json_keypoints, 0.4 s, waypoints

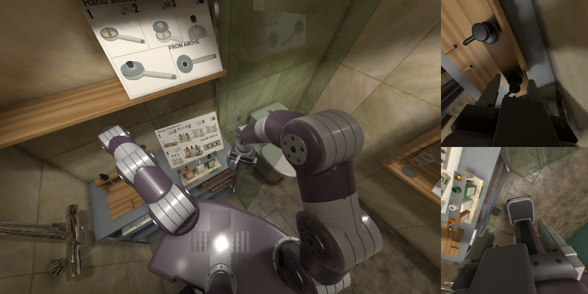R 346 56 353, 0 0 -100, 0 -100 0, 94. L 269 678 155, 0 0 -100, 97 26 0, 58. Base. Camera 10 29 961, 54 20 -82, 35 -94 0
{"right": {"points": [346.6, 55.8, 473.5, 346.3, 112.5, 353.3, 346.3, -1.5, 353.6]}, "left": {"points": [268.2, 678.0, 274.9, 306.2, 688.1, 155.0, 231.0, 668.1, 154.7]}, "base": [0.0, 0.0, 0.000]}

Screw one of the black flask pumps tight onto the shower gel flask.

{"right": {"points": [346.3, 55.6, 473.5, 346.2, 112.4, 353.4, 346.2, -1.6, 353.6]}, "left": {"points": [267.9, 679.4, 257.5, 287.6, 685.7, 137.7, 250.5, 675.4, 137.3]}}
